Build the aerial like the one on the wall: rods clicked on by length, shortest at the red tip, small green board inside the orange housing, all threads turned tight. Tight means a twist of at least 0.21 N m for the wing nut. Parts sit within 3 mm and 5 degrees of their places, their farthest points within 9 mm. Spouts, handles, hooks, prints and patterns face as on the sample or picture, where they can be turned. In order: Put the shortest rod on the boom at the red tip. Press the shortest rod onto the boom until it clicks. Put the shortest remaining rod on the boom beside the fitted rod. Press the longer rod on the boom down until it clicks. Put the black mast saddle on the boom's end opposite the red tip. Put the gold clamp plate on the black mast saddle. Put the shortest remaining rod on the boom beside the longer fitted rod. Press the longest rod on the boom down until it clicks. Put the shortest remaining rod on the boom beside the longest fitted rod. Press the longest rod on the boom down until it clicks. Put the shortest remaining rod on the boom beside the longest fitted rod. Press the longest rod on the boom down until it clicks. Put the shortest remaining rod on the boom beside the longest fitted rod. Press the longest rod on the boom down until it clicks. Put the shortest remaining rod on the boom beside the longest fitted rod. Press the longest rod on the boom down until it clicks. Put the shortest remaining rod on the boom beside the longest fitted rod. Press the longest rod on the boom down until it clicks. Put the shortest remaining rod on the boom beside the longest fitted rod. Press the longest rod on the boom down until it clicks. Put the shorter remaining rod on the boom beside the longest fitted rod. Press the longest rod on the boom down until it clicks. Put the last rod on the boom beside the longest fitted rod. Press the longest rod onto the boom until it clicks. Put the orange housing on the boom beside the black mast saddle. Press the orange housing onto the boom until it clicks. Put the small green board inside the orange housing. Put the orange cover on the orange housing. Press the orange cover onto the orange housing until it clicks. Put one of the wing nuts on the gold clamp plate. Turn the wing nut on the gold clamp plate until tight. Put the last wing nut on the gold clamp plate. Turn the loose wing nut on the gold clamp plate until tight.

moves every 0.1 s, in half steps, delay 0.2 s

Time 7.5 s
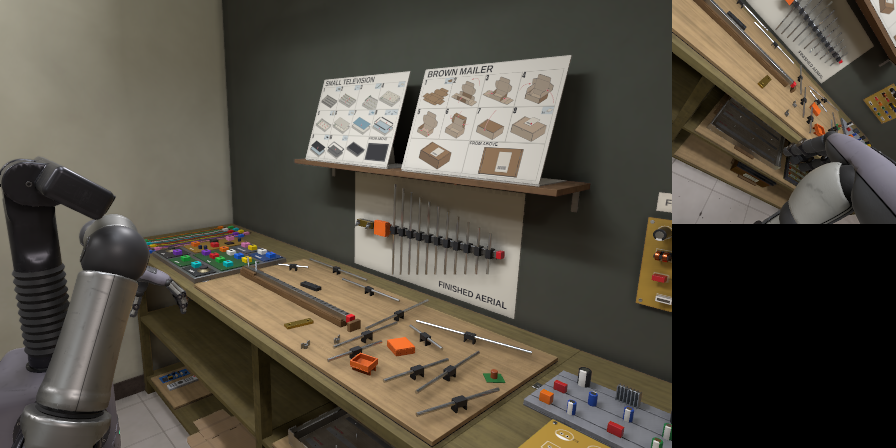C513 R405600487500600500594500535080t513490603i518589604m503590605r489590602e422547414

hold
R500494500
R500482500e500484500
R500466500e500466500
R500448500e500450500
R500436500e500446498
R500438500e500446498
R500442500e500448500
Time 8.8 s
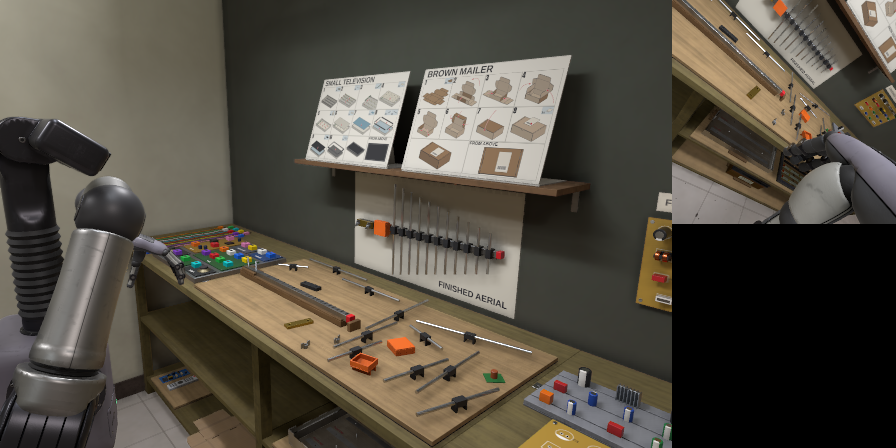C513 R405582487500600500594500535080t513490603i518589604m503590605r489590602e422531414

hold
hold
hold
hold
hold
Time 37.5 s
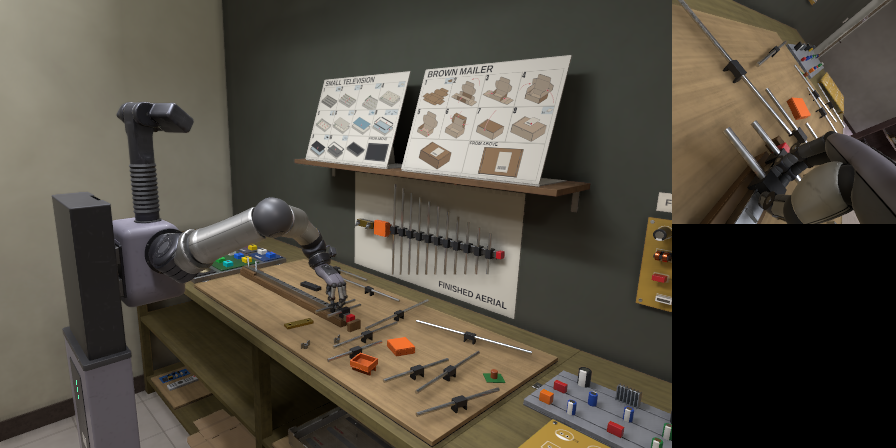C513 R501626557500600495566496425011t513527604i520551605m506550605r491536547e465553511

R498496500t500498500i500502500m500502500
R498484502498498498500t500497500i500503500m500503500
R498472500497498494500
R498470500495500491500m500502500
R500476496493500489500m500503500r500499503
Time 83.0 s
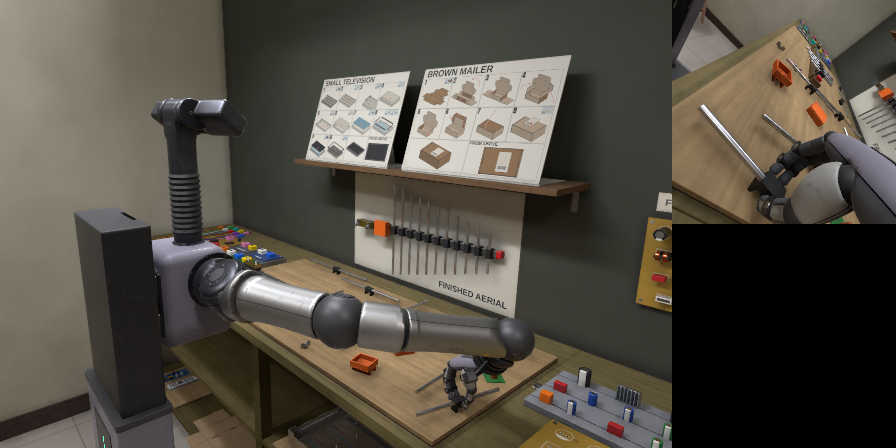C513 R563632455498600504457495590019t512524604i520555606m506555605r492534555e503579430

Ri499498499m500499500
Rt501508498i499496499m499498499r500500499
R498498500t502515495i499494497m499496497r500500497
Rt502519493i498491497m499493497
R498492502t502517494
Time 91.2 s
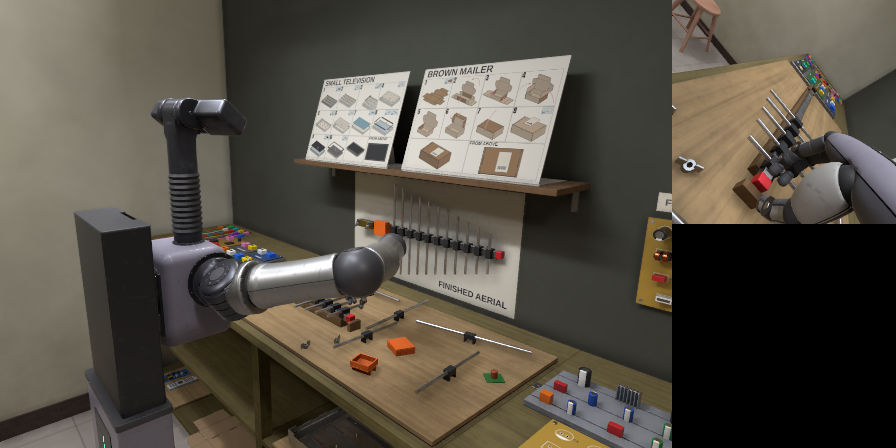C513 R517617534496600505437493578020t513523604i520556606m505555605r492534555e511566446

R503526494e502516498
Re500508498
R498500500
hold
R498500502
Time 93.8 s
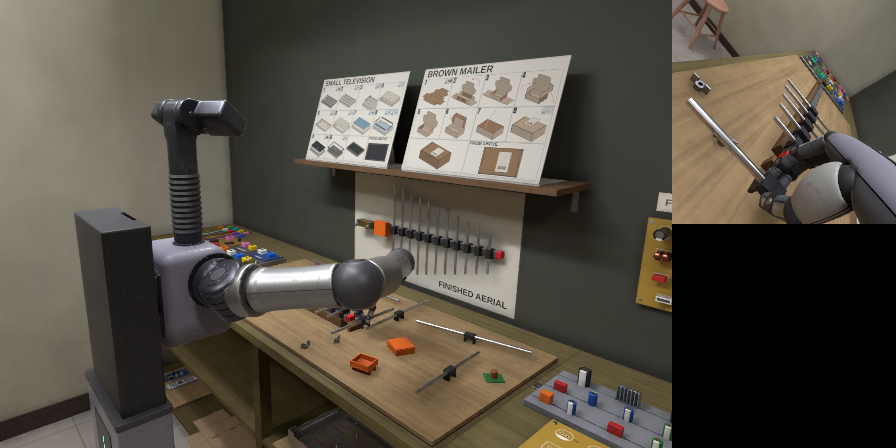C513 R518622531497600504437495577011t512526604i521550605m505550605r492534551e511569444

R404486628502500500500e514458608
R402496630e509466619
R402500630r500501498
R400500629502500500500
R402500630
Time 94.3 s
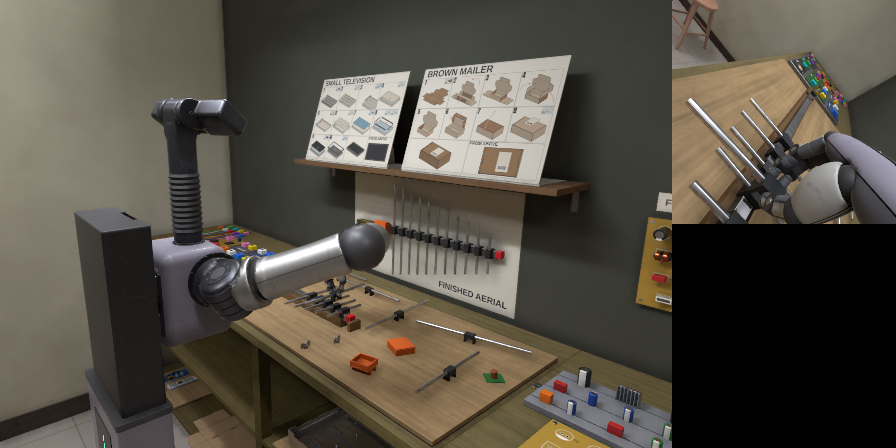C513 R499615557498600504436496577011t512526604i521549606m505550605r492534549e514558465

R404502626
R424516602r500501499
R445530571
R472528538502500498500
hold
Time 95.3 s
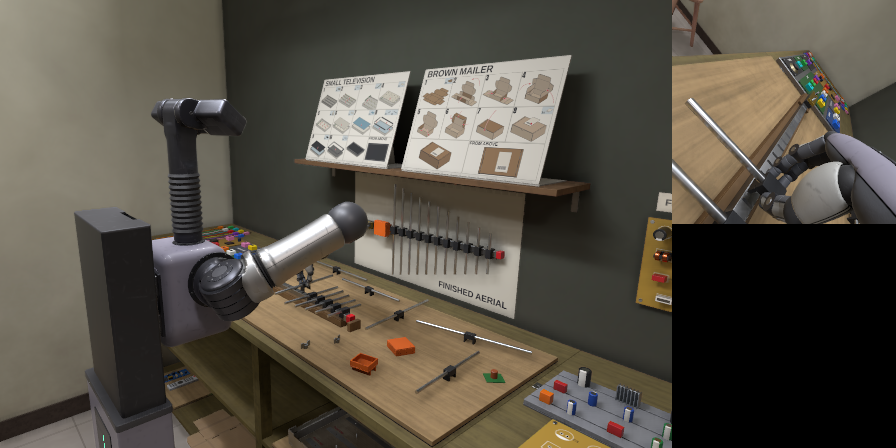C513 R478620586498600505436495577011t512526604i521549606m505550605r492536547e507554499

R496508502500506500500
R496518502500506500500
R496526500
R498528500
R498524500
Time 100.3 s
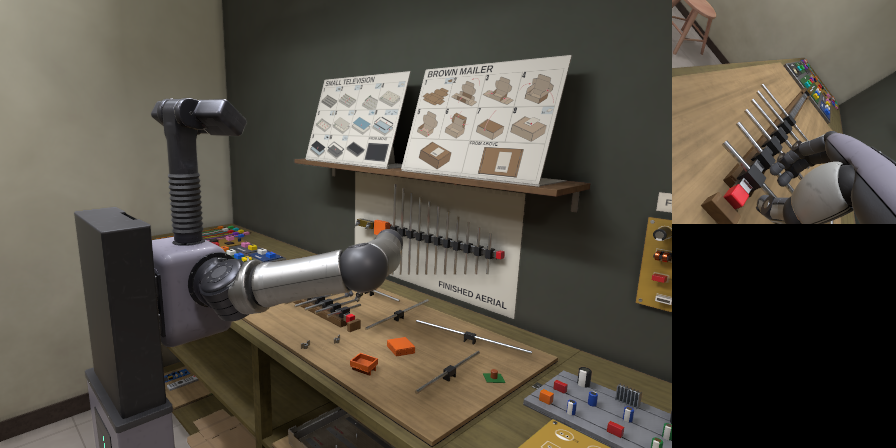C513 R515614542494599508436490576020t513523605i520556605m505555606r492534555e514565453

R604498375
R604500375496496498500
R604500375
R602500377496496498500
R602502377
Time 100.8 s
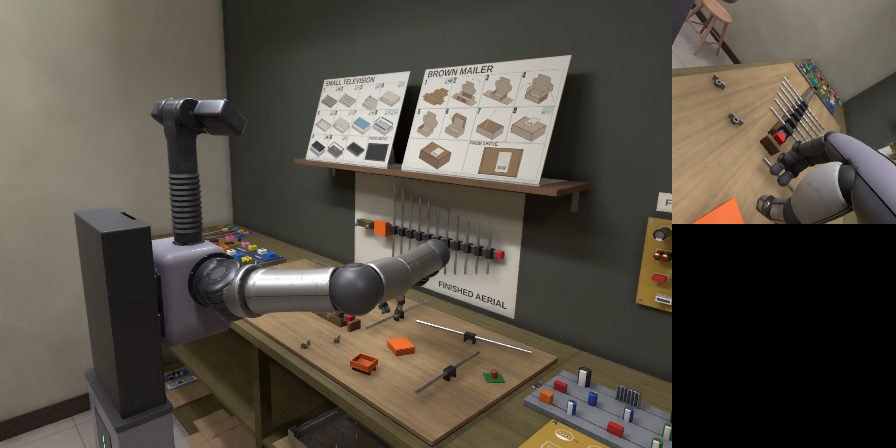C513 R538614515495600507434492575020t513523605i520556605m505555606r492534555e510571441

R599516381496496498500
R590534390
R565554422496496498500
R538562453
R516548481
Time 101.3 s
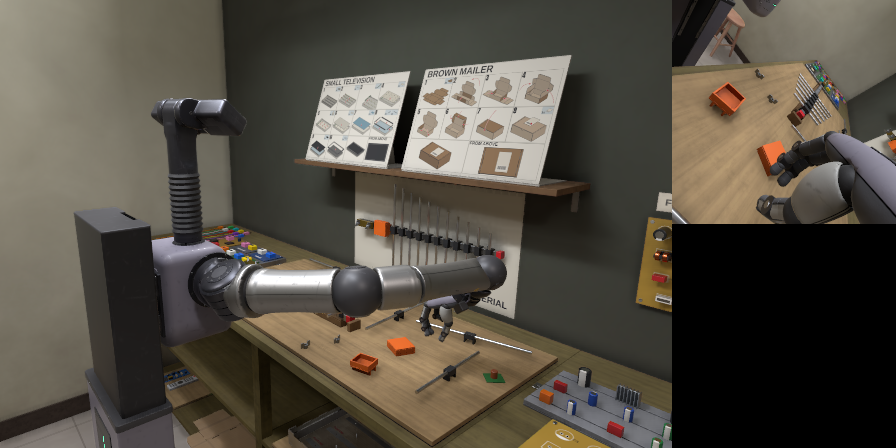C513 R559617489495600505432493573020t513523605i520556605m505555606r492534555e512572444

hold
hold
hold
hold
hold
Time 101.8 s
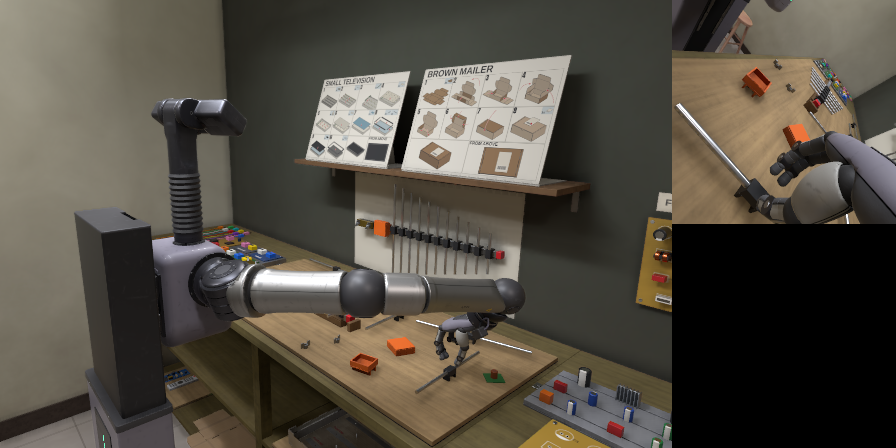C513 R564626483496600504431494572020t513523605i520556605m505555606r492534555e514575448

hold
R498496502
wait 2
R498498502
hold
R498498502
R498500502
R498514502e500510500
R498530502e498520498
R496536500498500498500e502518496
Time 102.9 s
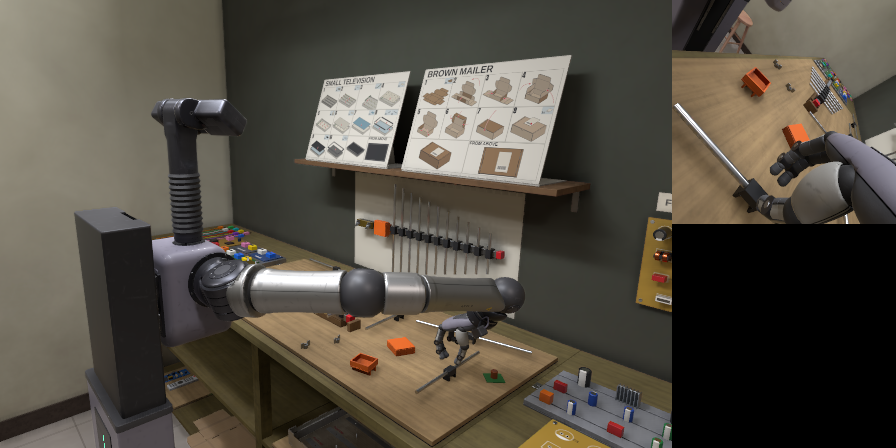C513 R564625483496600504431494572020t513523605i520556605m505555606r492534555e514574449

R498532500
R498518500
hold
hold
hold
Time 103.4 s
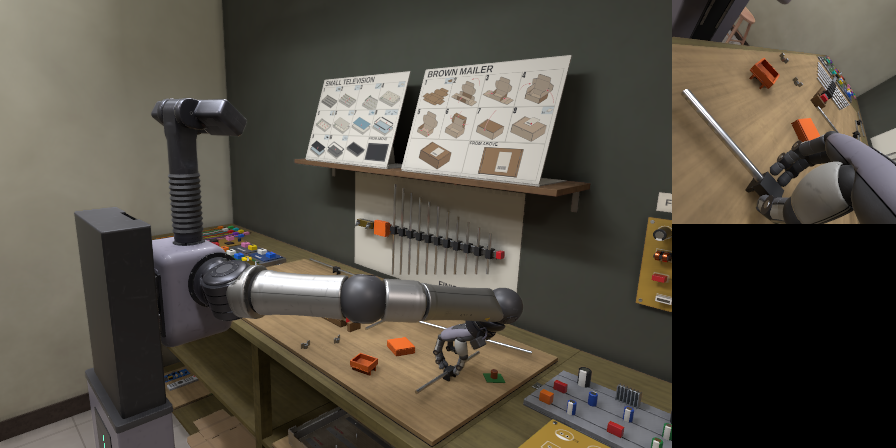C513 R564632483497600503431496572020t513523605i520556605m505555606r492534555e514577448

Rt500505500i500497501m500495500
Rm500494500
R498498502t500505500i500495500m500494500
Rt500500499i500493499m500499499
Rt500500499i500493499
Rt500509498i499497499m500495498
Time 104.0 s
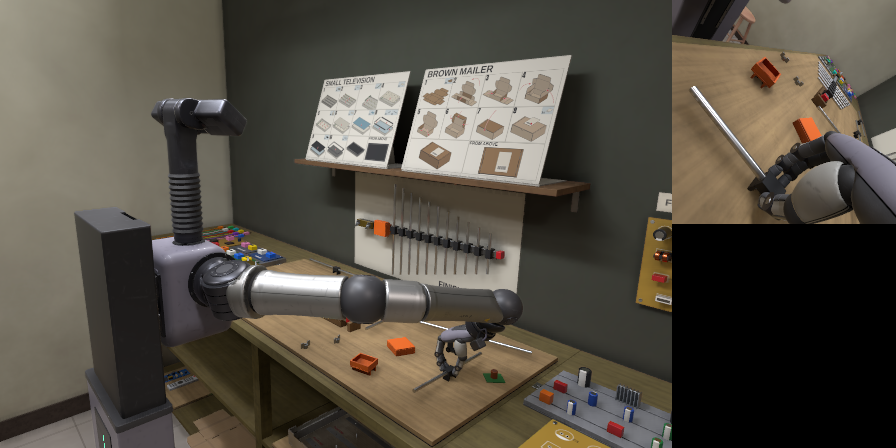C513 R564632483497600503431496572013t513526605i520553606m505551606r492534555e514577448

Rt502517495i499497498m500492497r500500498
Rt503522493i498494497m499490496
R496494502t502520493r500500497
R493464505t502518494
R485432515r500500498
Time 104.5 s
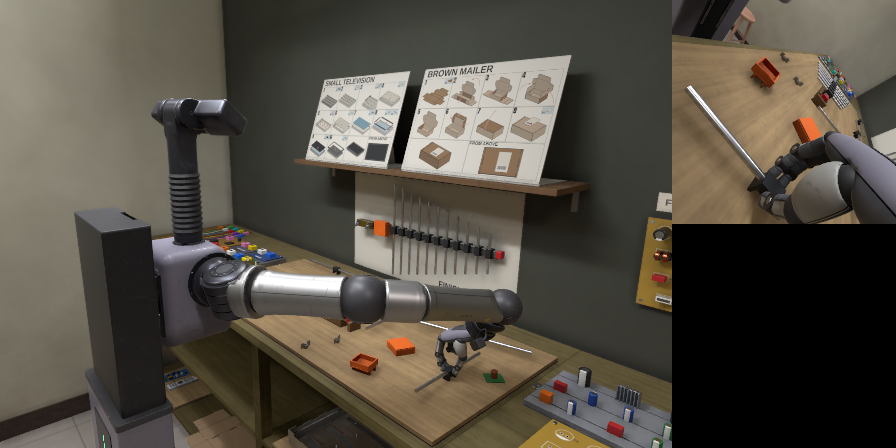C513 R564632483497600503431496572011t513527604i520551605m506550605r492534554e514577448

R462412545r500500498
R435416576500502500500
R412440602t501518493i499492497r500500498
R399464615502502500500
R395484621502502500500
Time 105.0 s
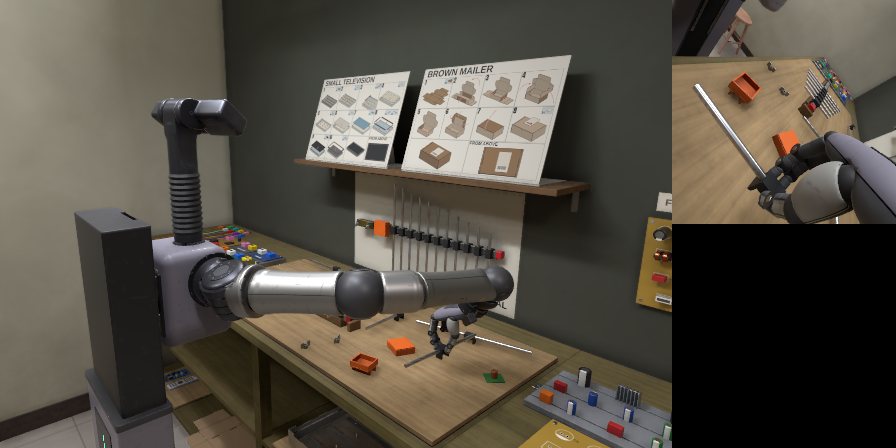C513 R559620490497600503431496573011t513527605i519551605m505550605r492534550e512573444

R392494625502502500500r500501498
R392500625e507490517
R392500627502502500500e511488529
R392500625502502500500
R394500625t500518494r499501499
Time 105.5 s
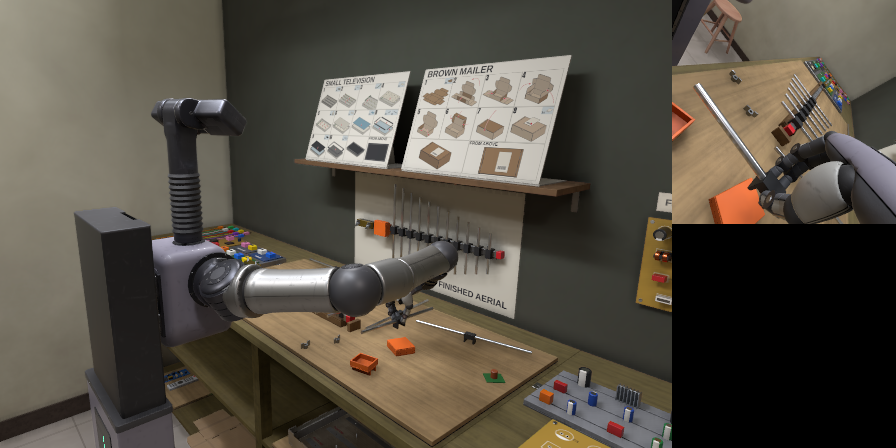C513 R538615515498600503432496574011t513527604i519551605m505550605r492535548e510570442

R394500625502502500500
R392500627502504500500
R392500627e516468594
R392502627
R392502627502502500500
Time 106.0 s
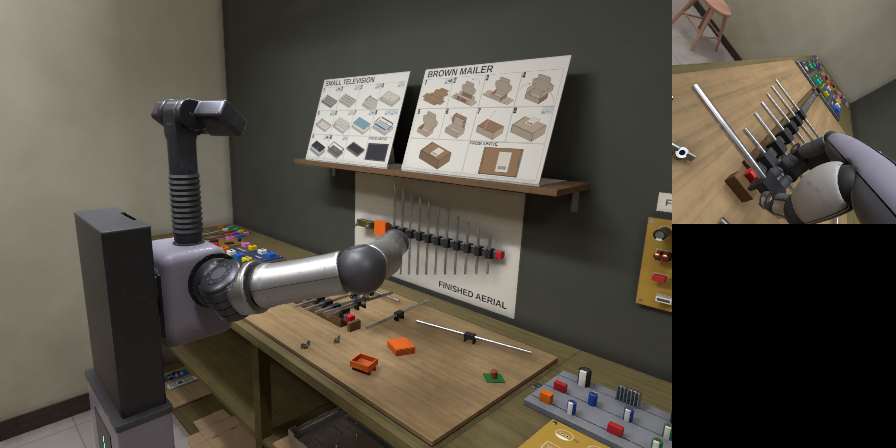C513 R515615542498600504434496575011t513527605i519551605m505550605r491536547e513564454

R394502627
R392500627
R392500627502502498500
R394500625e462482633
R399504619
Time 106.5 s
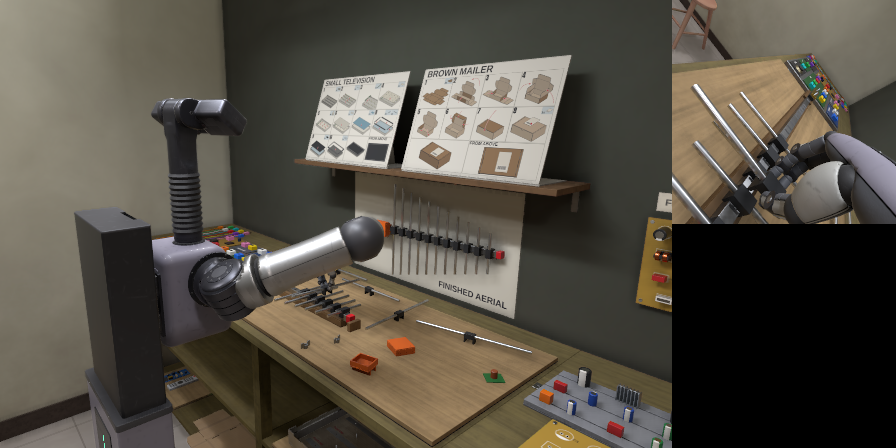C513 R493615569499600504435496576011t513527605i519551605m505550605r491536547e513556479

R417516597502502500500
R441530569
R468528537
R487516515
hold
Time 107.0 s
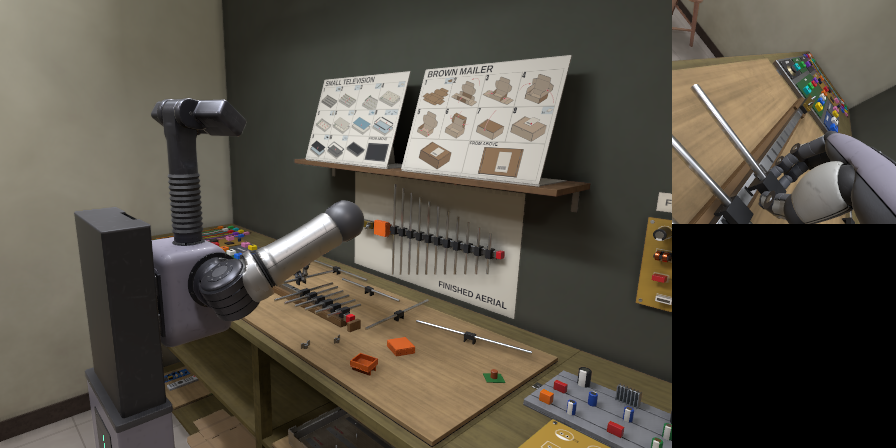C513 R473617591499600504436496576011t513527605i519551605m505550605r491536547e505554504

hold
Rt500518494i499492498m500490495r500501500
hold
hold
hold
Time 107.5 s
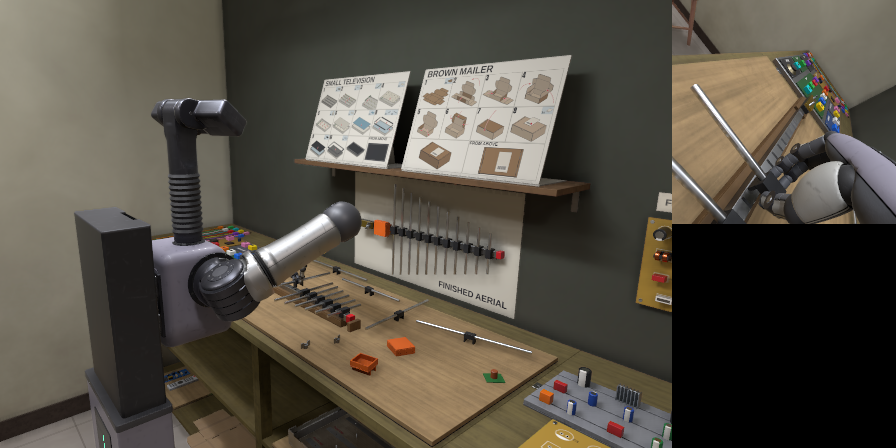C513 R472620593499600505436496577011t513527605i519551605m505550605r491536547e504555506

R498500500
hold
hold
R498504500498498500500
R496510500498494500500
R496518500
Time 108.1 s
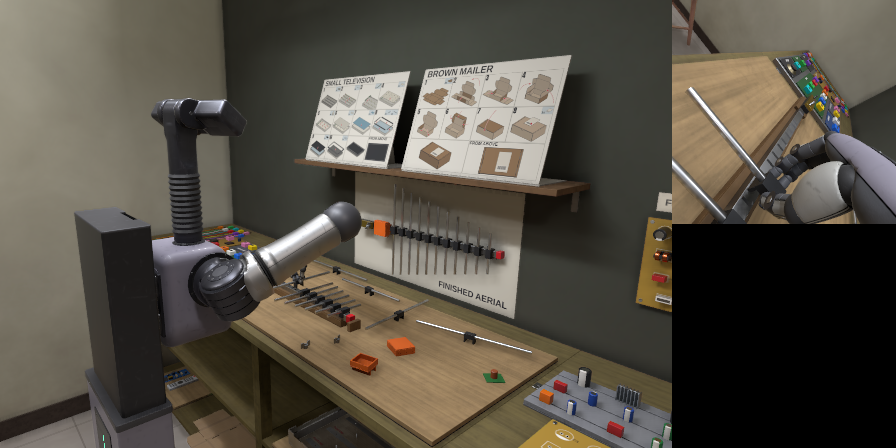C513 R472620593499600505436496577011t512527605i519551605m505550605r491537547e504555506

R496524500
R498526500
R498524500
R498516500
hold
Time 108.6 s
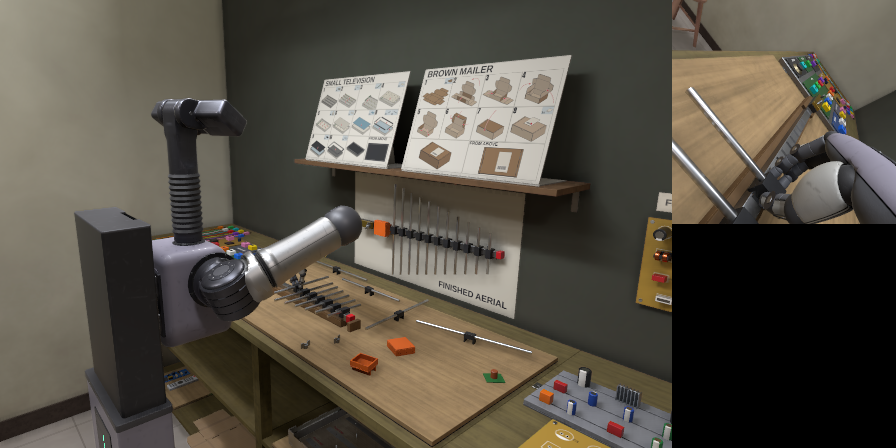C513 R472624593499600504434496575011t512527605i519551605m505550605r491537547e505557507

hold
Rt500514495i500495498m500492496
R498500500t500505499i500498500m500497499
R498498500t500499500i500501500m500501500
R498496500t500498500i499502500m500502500
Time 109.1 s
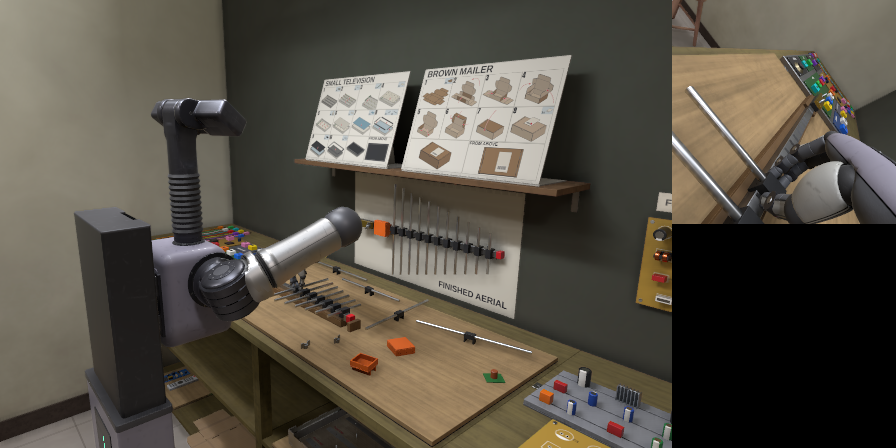C513 R472626593499600504434496575011t512527605i520551605m505550605r491537547e505558508

R500486500502500502500t500497500i499503500m500503500
R500476500504500504500t500497500i500504500m500503500
R500472500505500509500m500503500r500500501
R498478504505500511500r500499504
R491488513505500509500t501500500
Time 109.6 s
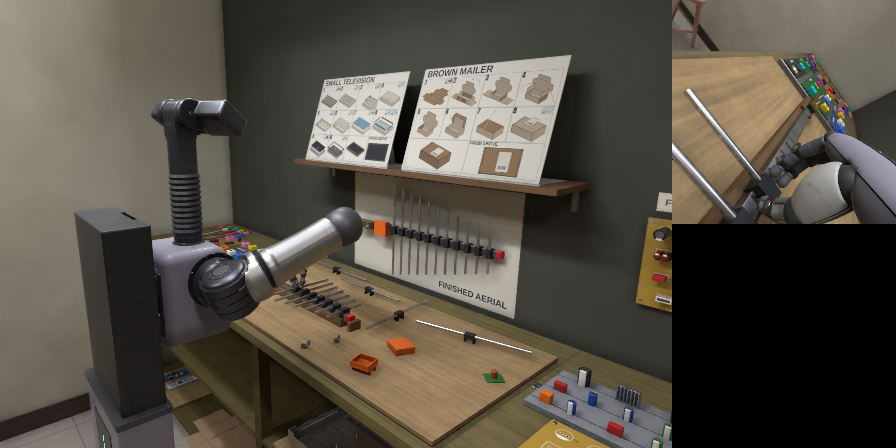C513 R472623593498600506434494575019t512523605i519555606m505554605r491537547e505558507

R486498523505500507500r500499504
R486506521r500499504
R491512513r501499504
R495516506r501499503
R498522500
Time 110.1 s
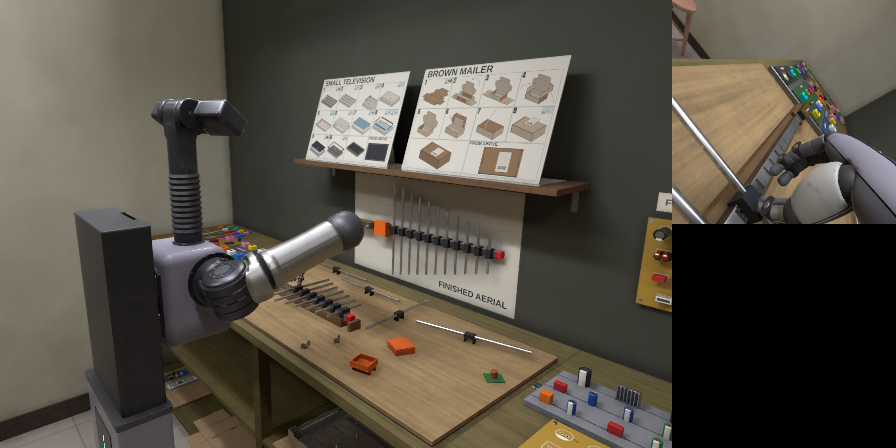C513 R470622597492599509434488574021t513522605i520556606m505556605r491535553e506560507

R500530500t500501500
R500536500t500501500
R498536500
R498536502
hold
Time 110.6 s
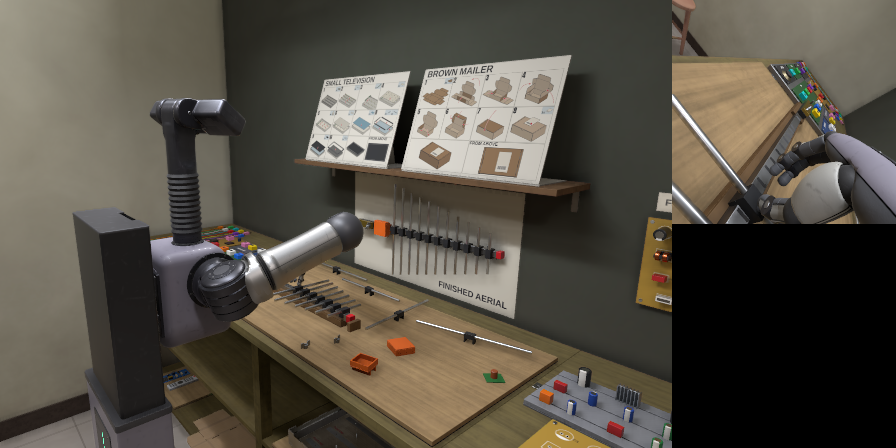C513 R470623596493599510435488575019t513524604i520556606m505556605r492534555e506561508

R498534504498498502500t500498501
hold
Rt500497501
R496528504
R498500504500502502500t500496502
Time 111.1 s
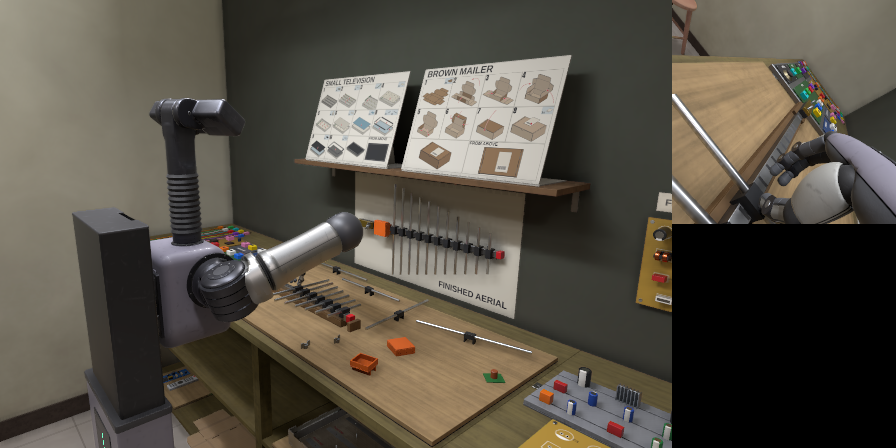C513 R470623596493599509434489575018t513525604i520556606m505556605r492534555e506561508

R504470504500510502500
R531450509500534500500t500496502
R563440512500558500500t500499501
R589456514498574500500t500501500r500500501
R601478517498578500500t500502499
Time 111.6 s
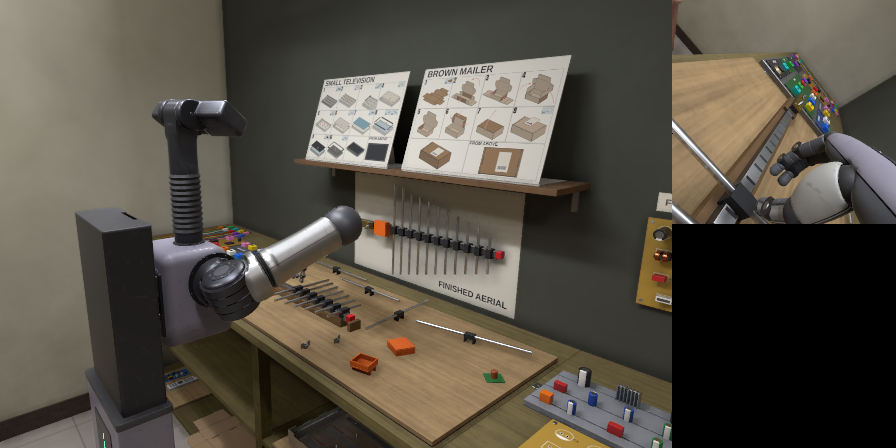C513 R473618598494599509443489581022t512521605i520556606m505556605r492534555e505557507

R608494522496580498500
R610498522496580498500
R612498522496580498500
R612498522496580500500
R612500522496580500500e434492560
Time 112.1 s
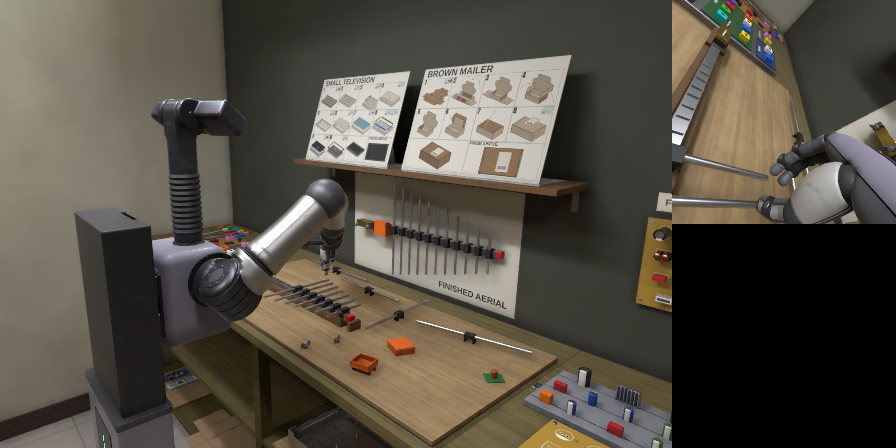C513 R496614602499600508498492600020t513523605i520556606m505556605r492534556e495542507

R610504522496582500500e438510567
R607518520496582500500
R597534519498578500500
R571552516498564498500
R541562512498548498500e477562554
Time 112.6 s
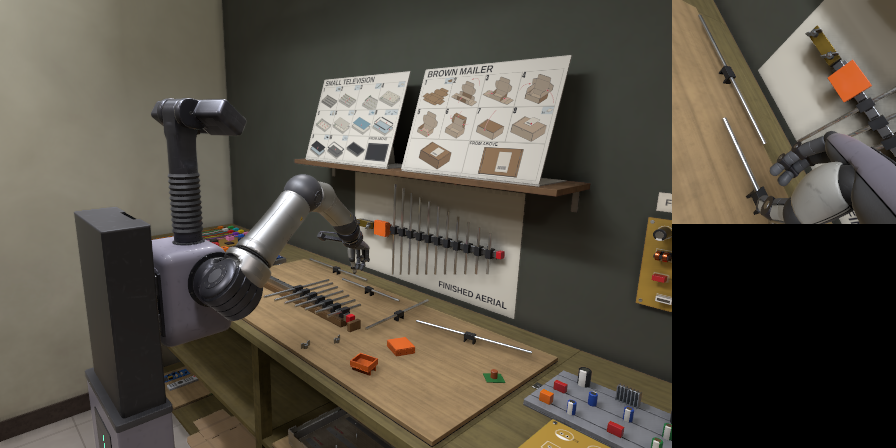C513 R520616606502600505555495583020t513523605i520556606m505556605r492534556e482541519

R516550505498528498500e489544533
Re497522516
R500508498
R498502498500500500500
R498500500
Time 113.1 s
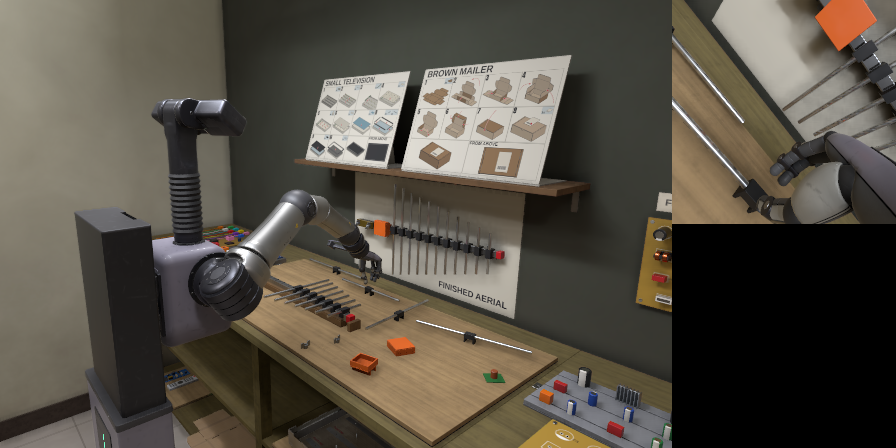C513 R528625608504600503576495565020t513523605i520556606m505556605r492534556e478552530

hold
hold
R498516498
R498530498
R498538500e508520505
R498532500e510516503
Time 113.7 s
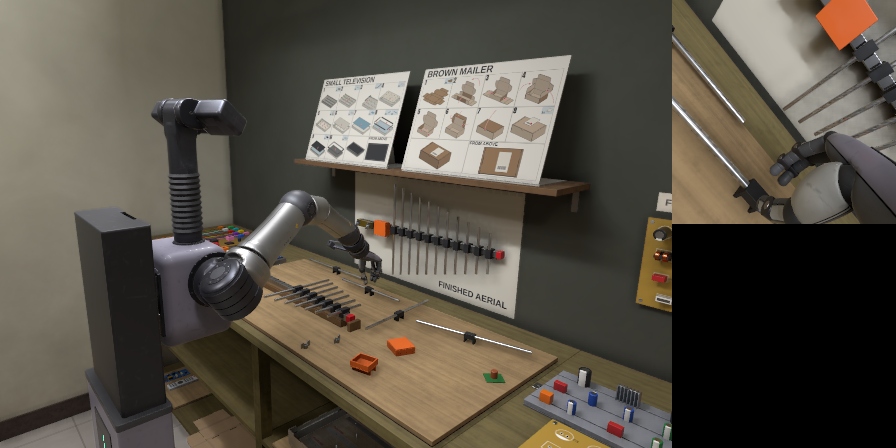C513 R528626608504600503576495565020t513523605i520556606m505556605r492534556e478552530

R498520500
hold
hold
hold
Rt500504500i500495500m500495500
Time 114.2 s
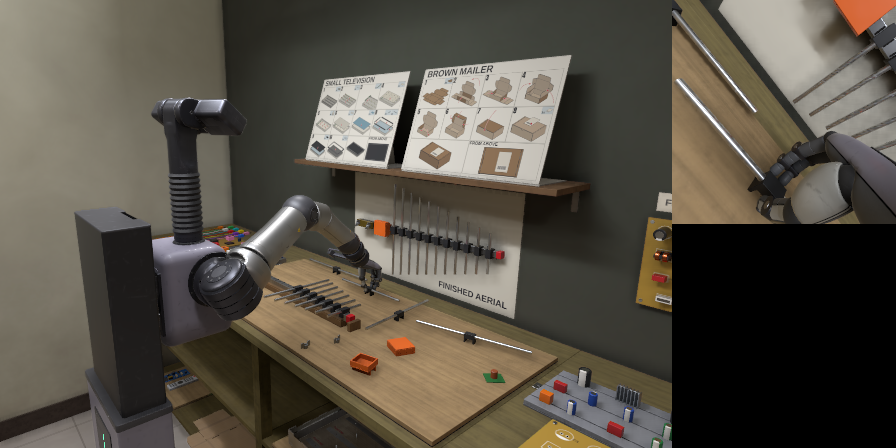C513 R528632608504600503576495565020t513523605i520556606m505556605r492534556e479555531

Rt500505500i500494500
Rt500505500i500494500m500494500
Rt500501500i500494500
Rt500507498i500497498m500497498r500500499
Rt501514495i499495497m500495497r500500497
R498494500t502520493i499493497m499493496
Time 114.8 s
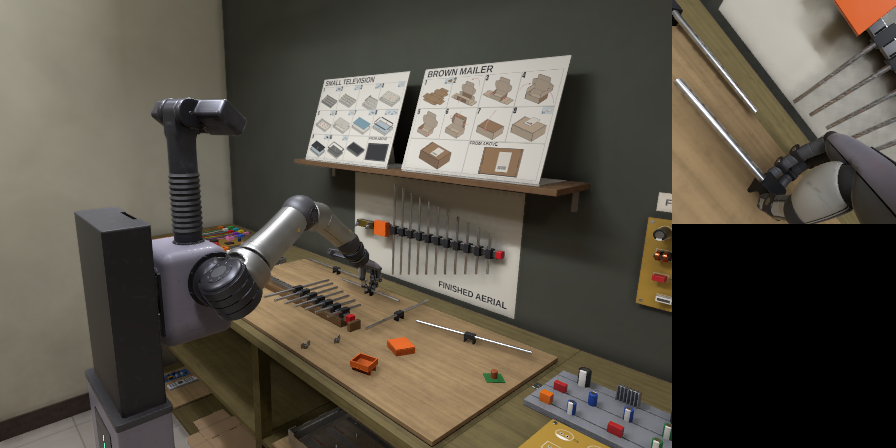C513 R528632608504600503576495565013t513525605i520551606m505551606r492534556e479555531

R496464500502494500500t502518494
R492430499502484500500i498491497m499492496r500500498
R476398496500464500500t502516494r500500498
R455386492498442500500r500500498
R425390489498428500500m500492497r500500498
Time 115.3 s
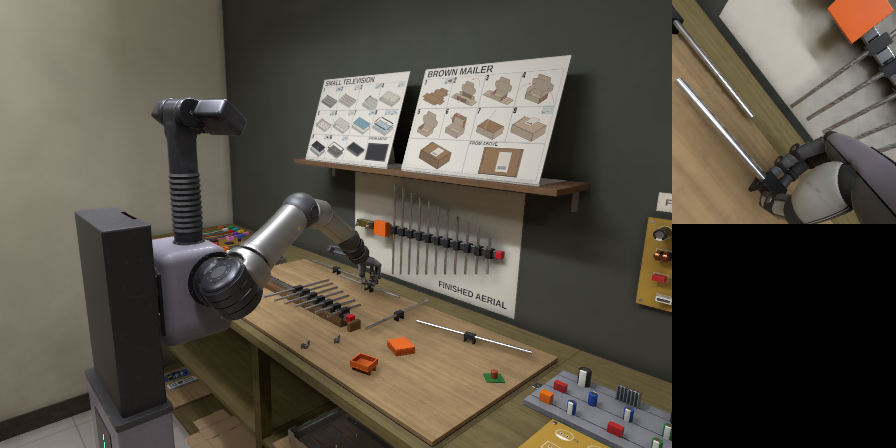C513 R528628608503600504573495568011t513527604i520551605m505551605r492534552e480552529

R401406487500420498500
R379432485500418498500r500500498
R367454484500418498500
R359476483500420500500
R357490483500420500500r499501499e543520468
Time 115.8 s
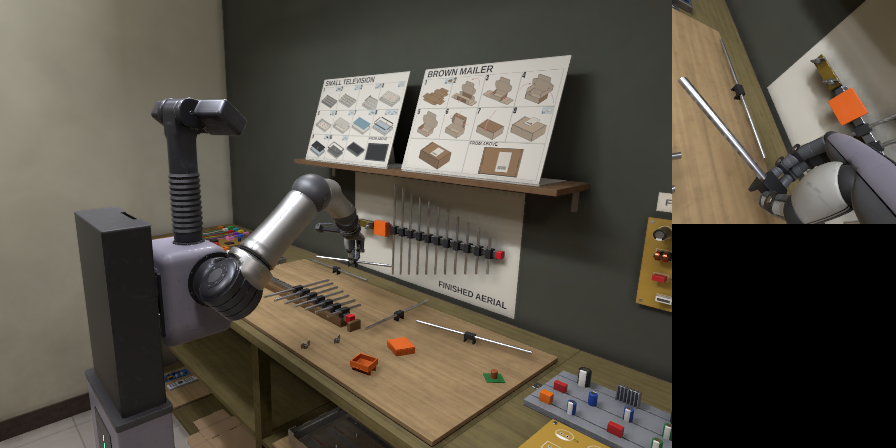C513 R512607606503600504532495595011t513527604i519551605m505551605r492534550e488540513

R357504483500420500500
R361516483500418500500
R371542484500418500500r500501499
R387564486500422500500
R419580491500440500500
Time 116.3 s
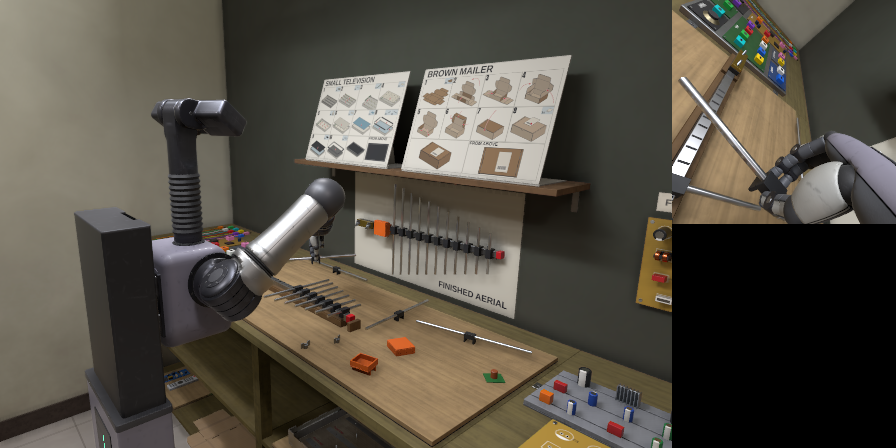C513 R482605602501600505473495596011t513527604i519551605m505551605r491535548e496543507

R452576496500460500500
R478554498
R492526497500492502500
hold
hold
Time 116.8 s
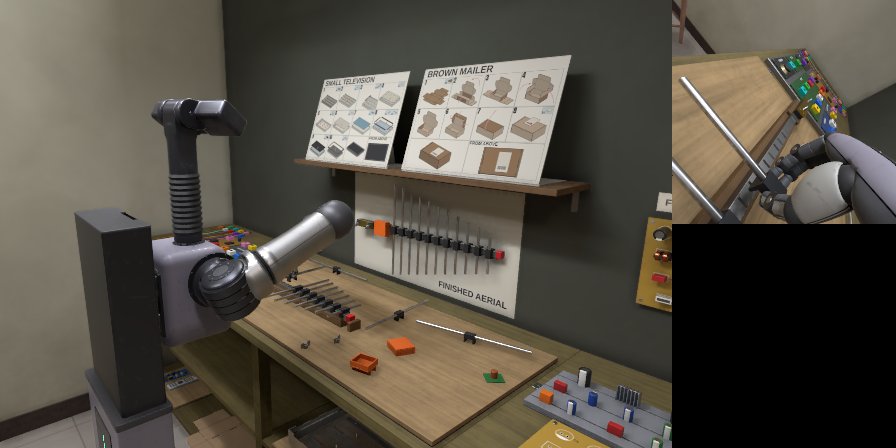C513 R466619600499600505437495577011t513527604i519551605m505551605r491536547e500556513

hold
R498504502500498498500
R498510504500496496500
R498518502t501516495
R498524500
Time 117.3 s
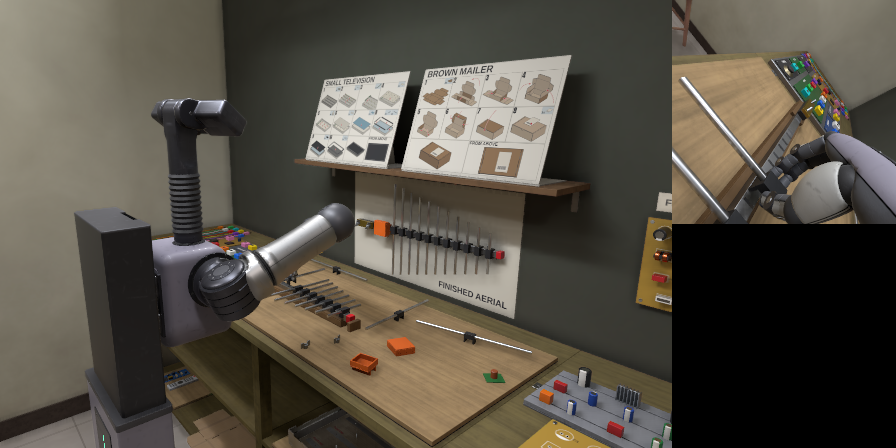C513 R466620600499600505436495576011t513527604i519551605m505551605r491536547e501557513

R498526500
R498524500
hold
R498506500
hold
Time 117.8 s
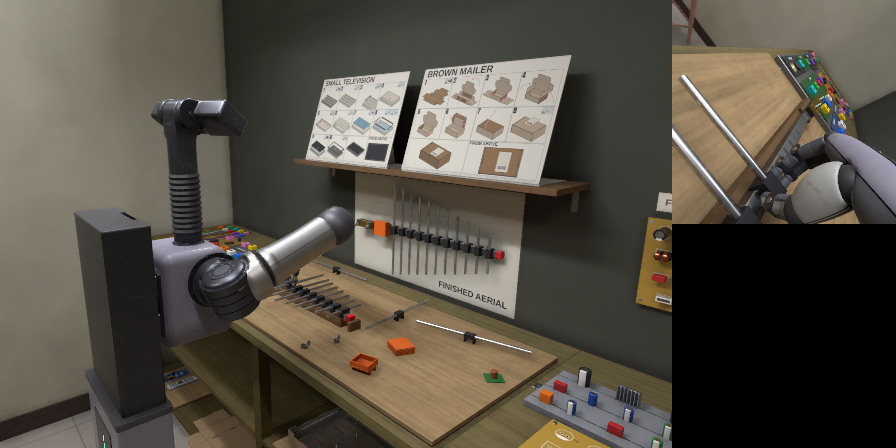C513 R466626601500600505435496575011t512527604i519551605m505550605r491536547e501559514

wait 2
Rt500513496i499494498m500494498
R500498500t500504499i500498499m500498499
Rt500499500i500501500m500501500
R500494500t500498500i500502500m500502500
R500484500502498502500t500497500i500503500m500503500
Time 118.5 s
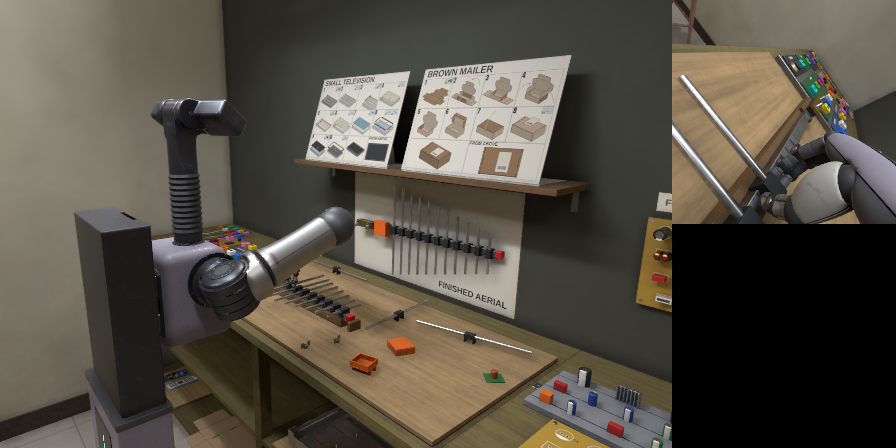C513 R466626601500600505435496575012t512526605i519551605m505551605r491536547e501559514

R498472500503498506500i500503500
R498470502505500509500m500502500
R498478504505500511500m500502500r500499504
R491488513503500508500
R486498523503500508500r500499505
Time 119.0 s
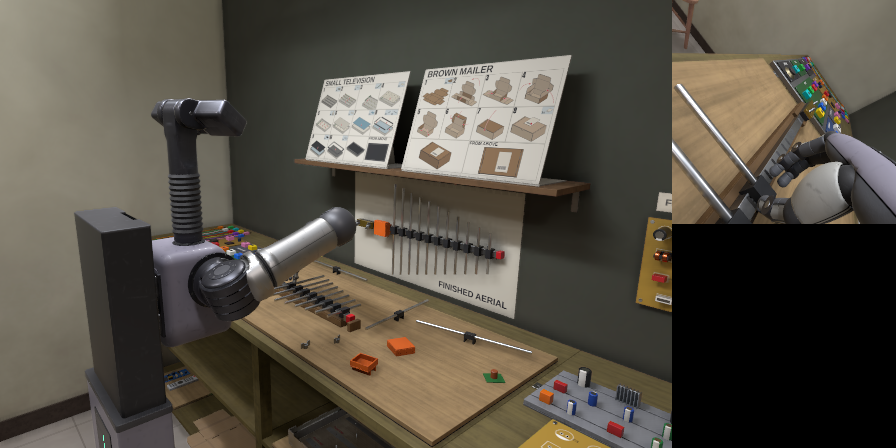C513 R466622601497600507434492575019t512523605i519555605m505555605r491536547e502559513

R486506523502500504500r500499504
R491512513r500499504
R496516504
R498520500
R500528498
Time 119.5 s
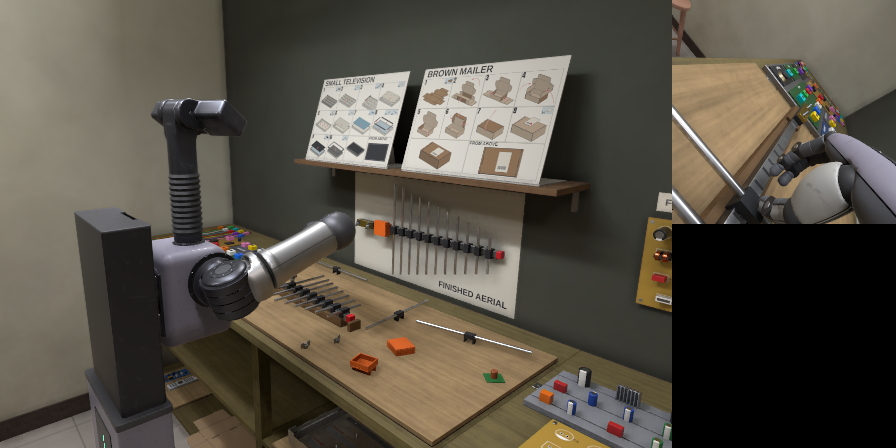C513 R464622604492599509435488575020t512523605i519555605m505556605r491534554e502562515

R500534498t501499500
Rt501498501
R498532500
Rt501495502
Rt501493502
